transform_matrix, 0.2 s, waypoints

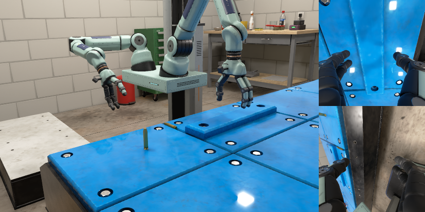R 456 197 108, -10 64 -76, -1 -76 -65, 124, tips 0 -74 176, 15 73 178, -15 73 178. L 173 704 153, 0 0 -100, 0 -100 0, 120, tips 0 72 177, 15 -71 178, -15 -70 178. Camera 1140 1493 483, -57 -78 -28, -80 60 -3
right matrix: 0.995 -0.009 -0.102 0.456 0.060 -0.764 0.643 0.197 -0.084 -0.645 -0.759 0.108; gripper: 0.124; thumb: 0.000 -0.074 0.176; index: 0.015 0.073 0.178; middle: -0.015 0.073 0.178
left matrix: 1.000 0.005 -0.002 0.173 0.005 -1.000 0.005 0.704 -0.002 -0.005 -1.000 0.153; gripper: 0.120; thumb: 0.000 0.072 0.177; index: 0.015 -0.071 0.178; middle: -0.015 -0.070 0.178

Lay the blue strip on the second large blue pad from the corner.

right gripper: 0.125
left matrix: 1.000 0.004 -0.001 0.175 0.004 -1.000 0.001 0.704 -0.001 -0.001 -1.000 0.157; gripper: 0.124; thumb: 0.000 0.074 0.176; index: 0.015 -0.073 0.178; middle: -0.015 -0.072 0.178
